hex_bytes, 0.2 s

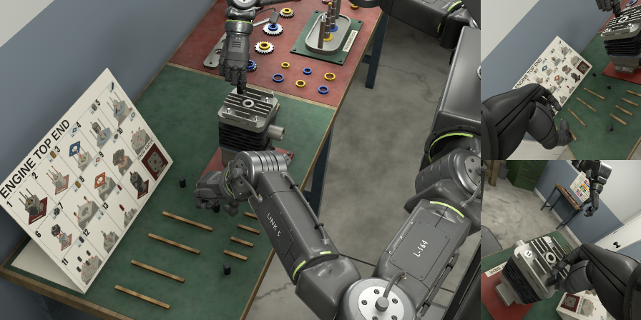R 4 911 1096, -2 100 -3, -14 -4 -99, 0, tips 5 30 105, 21 45 105, 6 38 58, -8 35 52, -18 34 47. L -35 883 708, 0 100 0, 79 0 -61, 11, tips 14 -23 91, 14 -56 92, 5 -36 62, -8 -34 55, -18 -33 50. Base. Camera 1954, 0 73 68, 100 -1 0

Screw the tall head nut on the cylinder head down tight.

800800800800800800FFF8008008007FE810807800800800800800800800800800800800800800800800DE9800800800800800800800800800800800800800800800800800800
